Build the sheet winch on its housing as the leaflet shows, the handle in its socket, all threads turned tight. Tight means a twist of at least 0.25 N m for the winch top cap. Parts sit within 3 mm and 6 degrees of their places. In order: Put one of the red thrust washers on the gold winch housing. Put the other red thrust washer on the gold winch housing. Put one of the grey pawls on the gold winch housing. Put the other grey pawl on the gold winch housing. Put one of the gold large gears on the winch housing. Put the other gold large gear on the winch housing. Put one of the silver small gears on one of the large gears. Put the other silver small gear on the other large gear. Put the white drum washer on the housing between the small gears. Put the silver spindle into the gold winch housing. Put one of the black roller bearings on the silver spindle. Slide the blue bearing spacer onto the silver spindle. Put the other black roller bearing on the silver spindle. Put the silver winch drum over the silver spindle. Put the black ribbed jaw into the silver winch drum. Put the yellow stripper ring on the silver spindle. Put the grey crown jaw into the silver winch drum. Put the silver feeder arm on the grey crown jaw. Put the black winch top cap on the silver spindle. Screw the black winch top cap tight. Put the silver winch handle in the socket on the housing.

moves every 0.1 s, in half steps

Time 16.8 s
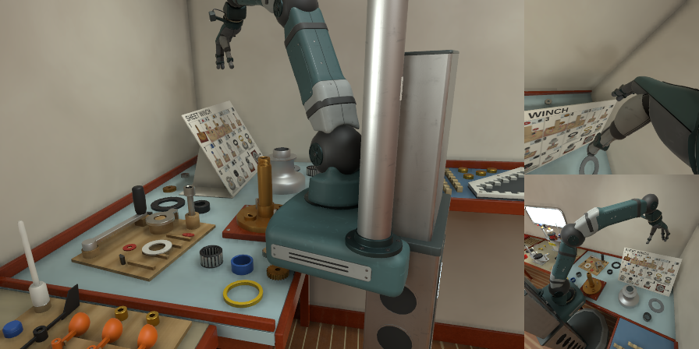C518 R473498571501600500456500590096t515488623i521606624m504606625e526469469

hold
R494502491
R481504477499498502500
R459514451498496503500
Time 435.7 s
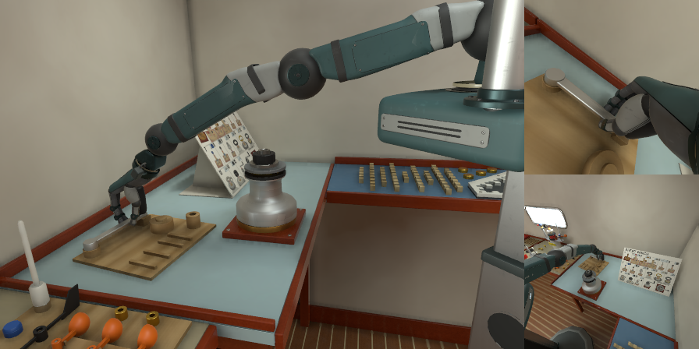C518 R416589456497600492406500535017t515528625i521560626m504560626e525504433

Rt500502500i500496499m500499500
Rt501510498i499493498m500498499
Rt502518495i499488496m500497497
Rt502522493i499486495m500494497
hold
Ri499485494
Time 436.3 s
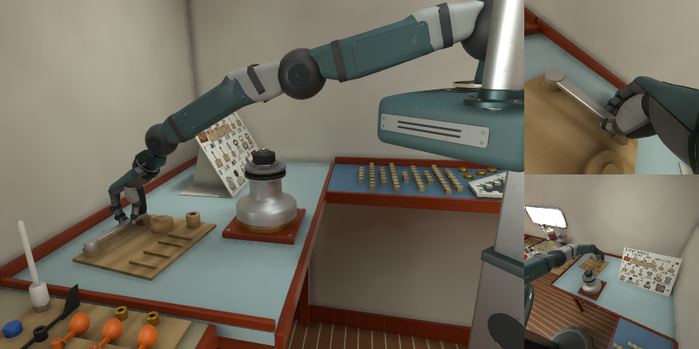C518 R416589456497600492406500535015t515529624i521559626m504559625e525504433

hold
hold
R500496500
R500494500
R500490500
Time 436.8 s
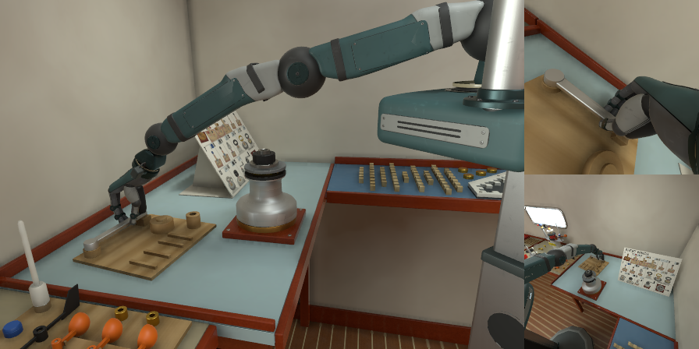C518 R416589456497600492406500535015t515529624i521558626m504559625e525503433

R502490501
hold
R500496500
R500496500
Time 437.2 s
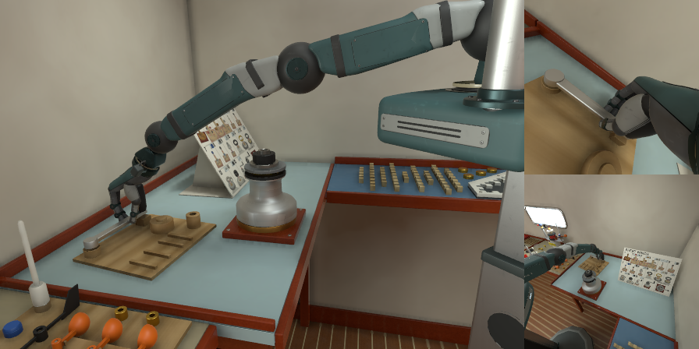C518 R416588456497600492406500535015t515529624i521558626m504559625e525501433

hold
hold
R500488500
R500476500
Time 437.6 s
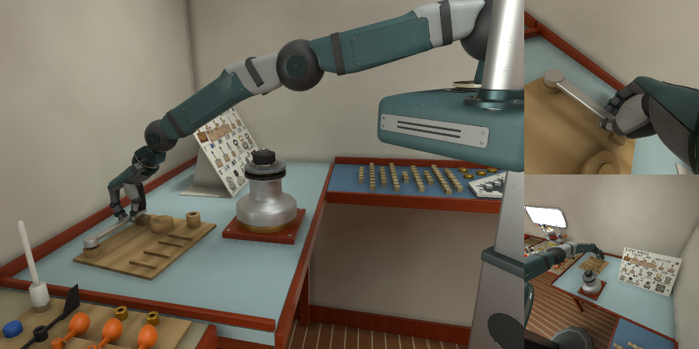C518 R416586456497600492406500535015t515529624i521558626m504559625e524500433

R500466500
R500460500
R500442500
R503428499
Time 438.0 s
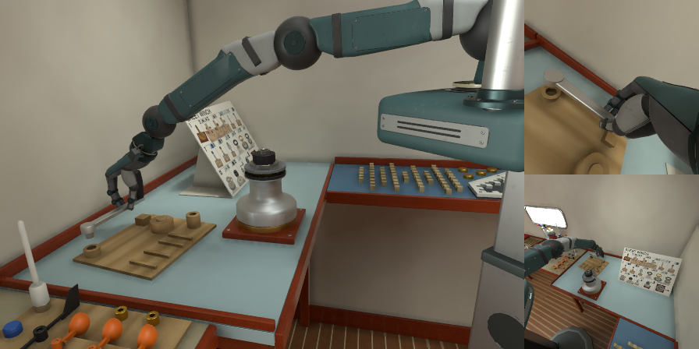C518 R416576456497600493406499535015t515529624i521558626m504559625e524490433

R503432499
R502452501
R500474500
R500490500
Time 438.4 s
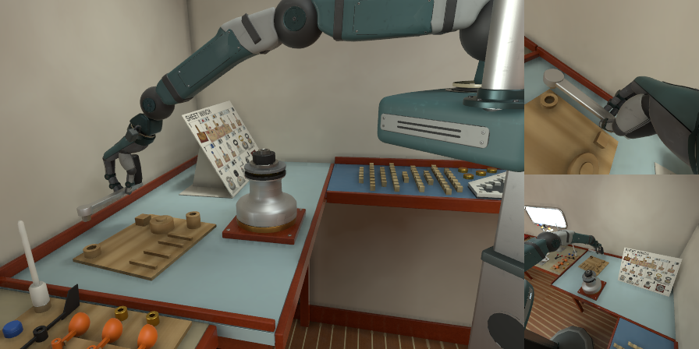C518 R416568456497600492406500535015t515529624i521558626m504559625e524479433

hold
hold
hold
B491500500
B477500500
